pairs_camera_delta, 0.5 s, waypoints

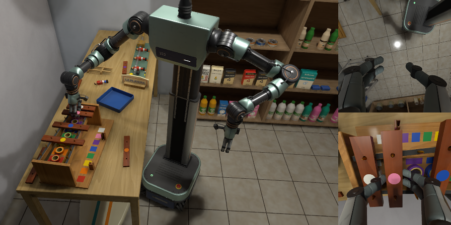R -532 -1 1533, -6 75 66, -11 66 -75, 32, tips 0 -26 145, 12 23 147, -12 23 147. L 290 168 1351, -5 74 67, 28 -64 72, 48, tips 0 33 145, 12 -32 146, -12 -31 147. Base. Camera 1260, 5 -74 -67

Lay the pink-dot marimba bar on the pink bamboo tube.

R: position x=+0 y=-1 z=+0 rotation rx=+0.0 ry=-0.1 rz=+0.0 grip=+4 thumb thumb_x=+0 thumb_y=-2 thumb_z=+0 index index_x=+0 index_y=+2 index_z=+0 middle middle_x=+0 middle_y=+2 middle_z=+0 | L: position x=+0 y=+0 z=+0 grip=+1 thumb thumb_x=+0 thumb_y=+0 thumb_z=+0 index index_x=+0 index_y=+0 index_z=+0 middle middle_x=+0 middle_y=+0 middle_z=+0 | base forward=+0 left=+0 turn_left=+0.0
